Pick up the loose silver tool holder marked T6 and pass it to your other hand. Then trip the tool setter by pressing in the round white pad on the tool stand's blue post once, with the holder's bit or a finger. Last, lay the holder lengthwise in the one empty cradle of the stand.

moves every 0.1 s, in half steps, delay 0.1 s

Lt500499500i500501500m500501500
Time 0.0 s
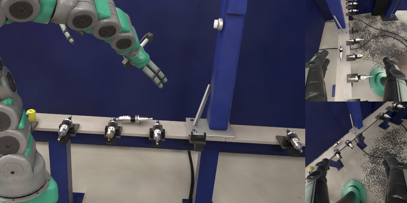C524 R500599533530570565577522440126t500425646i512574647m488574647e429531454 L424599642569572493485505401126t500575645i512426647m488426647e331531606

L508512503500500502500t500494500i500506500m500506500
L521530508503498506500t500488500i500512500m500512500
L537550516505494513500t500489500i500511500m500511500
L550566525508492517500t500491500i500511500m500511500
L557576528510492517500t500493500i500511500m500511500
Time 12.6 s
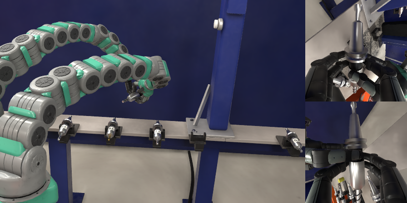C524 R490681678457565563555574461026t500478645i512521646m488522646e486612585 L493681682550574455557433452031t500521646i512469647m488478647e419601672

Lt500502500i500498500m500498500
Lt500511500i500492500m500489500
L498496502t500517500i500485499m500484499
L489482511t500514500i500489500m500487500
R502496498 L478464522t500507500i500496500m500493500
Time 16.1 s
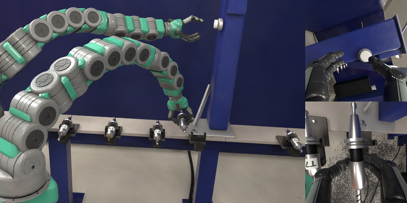C524 R546692629530593522595469498026t500479644i512521646m488522646e489593573 L560590672596500529510406467060t500539645i512462647m488462646e438577622

hold
R500494500
hold
hold
R498498498
hold
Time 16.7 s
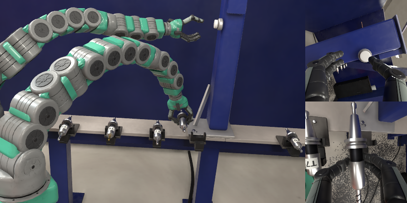C524 R546691629530593522595469498026t500479645i512521646m488522646e489593573 L560590672596500529510406467060t500539645i512462647m488462646e438578622

L506500501
L522506502
L538510502
L548514501
L548510501
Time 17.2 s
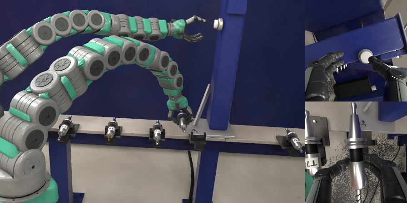C524 R546691628530593522595469498026t500479645i512521646m488522646e489593573 L564591673596500529510406467060t500539645i512462647m488462646e443579622

L536502500
L526502499
L520500498
L516500500500500500500
L512500497
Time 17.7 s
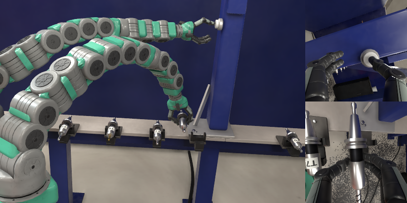C524 R546691628530593522595469498026t500479645i512521646m488522646e489593573 L573592673596500529510406467059t500538645i512462647m488462646e452584622

R500498500 Lt500501501
Lt500502502
hold
R506498501 L504500498t500503502
R524502502 L488500499
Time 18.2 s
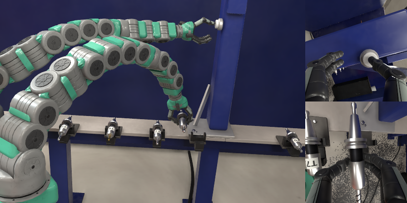C524 R546691629530593522595469498026t500479645i512521646m488522646e489593573 L573592673596498528508406467059t500538645i512462647m488462646e452585622

R544506503 L466498499
R566508505504500498500 L438498502t500502501
R578512506 L422500496t500500499
R570532503 L419500490t500499499
R558538506504500498500 L421502486
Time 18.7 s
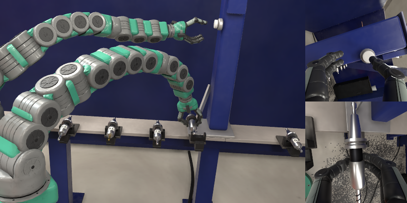C524 R560694629530593523595470498026t500478645i512521646m488522646e497603574 L561592672596499529509406467061t500541646i512462647m488462646e440580622

R534544503 L425500484e411486521
R516540502 L429498485e413490525
R502536500 L441500484e427496525
R498526500 L455498489e444500520
R498520500 L475498493e469500513
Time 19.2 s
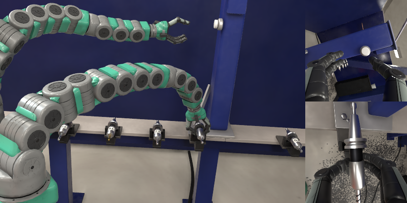C524 R568706630530592524595470498026t500478645i512521646m488522646e503617575 L542592669595500530510406468060t500539646i512462647m488462646e418578626

R498518498 L490498495e487496507
R500510500
R500502500
Rt500527489i500476489
hold
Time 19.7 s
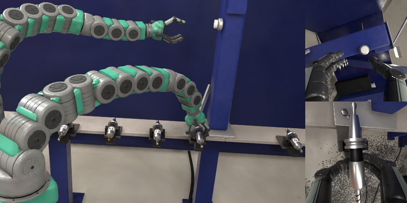C524 R568710630530592524595469498026t500478645i512521646m488522646e503620575 L539592668596500529510406467060t500539646i512462647m488462646e413578628

hold
L500500500
hold
R500500502
hold
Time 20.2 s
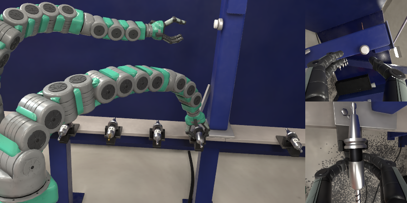C524 R568710630530592524595469498026t500478645i512520646m488522646e503620575 L539592668596500529510406467060t500539646i512462647m488462646e413578628

hold
R500500500
hold
Rt500517494i500485495m500485495
R500498500t500503499i500497499m500497499
Rt500499500i500501500m500501500
Rt500499500i500501500m500501500
R498498500t500499500i500502500m500502500
Rt500498500i500502500m500502500
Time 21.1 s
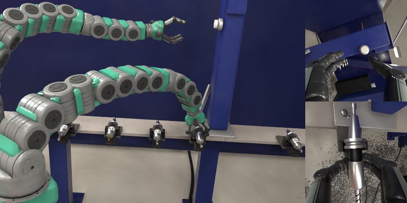C524 R568710630530592524595469498031t500475646i512522646m488524646e503620575 L539592668596500529510406467060t500539646i512462647m488462646e413578628

Rt500493500i500508500m500508500
Rt500487500i500513500m500513500
R498494498t500484500i500517500m500516500
R494484495t500488500i500513500m500512500
R491468491t500493500i500508500
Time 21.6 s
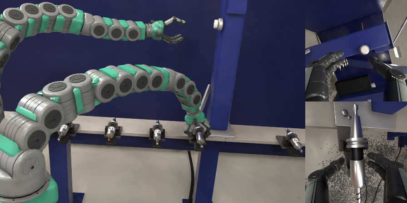C524 R567709630530592524595469498060t500461646i512537647m488538646e503619575 L539592668596500529510406467060t500539646i512462647m488462646e413578628

R485450486
R478438476i500502500
R476428461
R475426451
R477426447
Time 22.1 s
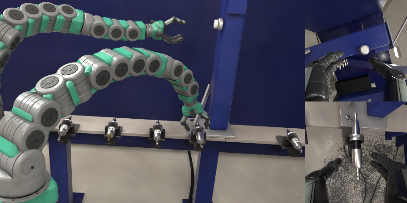C524 R562693623531592525595468497069t500456646i512543646m488542646e500602569 L539592668596500529510406467060t500539646i512462647m488462646e413578628

R479440448
R484456458
R491472473
R497488486
hold
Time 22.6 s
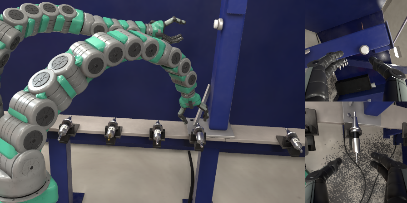C524 R558680613531592525595469497069t500456646i512543646m488542646e496584559 L539592668596500529510406467060t500539646i512462647m488462646e413578628

hold
hold
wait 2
R500502500
hold
hold
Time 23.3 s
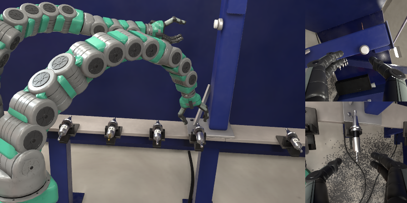C524 R558680613530592524595469497069t500456646i512543646m488542646e497584559 L539592668596500529510406467060t500539646i512462647m488462646e413578628

hold
hold
hold
hold
hold
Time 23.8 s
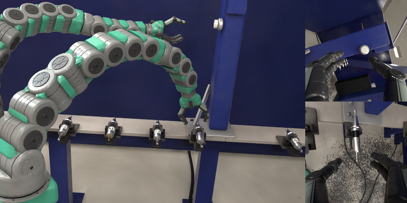C524 R558680613530592524595469497069t500456646i512543646m488542646e497584559 L539592668596500529510406467060t500539646i512462647m488462646e413578628

hold
hold
hold
hold
hold
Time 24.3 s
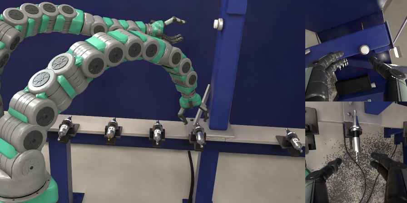C524 R558680613530592524595469497069t500456646i512543646m488542646e497584559 L539592668596500529510406467060t500539646i512462647m488462646e413578628

done
